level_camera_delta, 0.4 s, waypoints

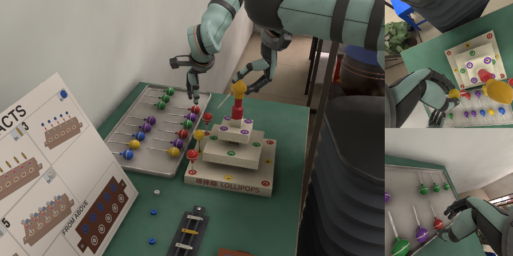R 17 542 1004, 5 98 -17, -16 18 97, 32, tips 13 17 104, 21 62 106, 6 62 105. L 118 427 858, -84 54 -10, -50 -82 -28, 17, tips 13 -24 104, 20 -55 105, 5 -54 105. Base. Camera 1398, 1 54 84, 100 -2 0

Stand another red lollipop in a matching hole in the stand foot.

R500506502499501502501t500500500i500500500m500500500 L509511500514475483485t501492498i499505498m500503499 B500500500
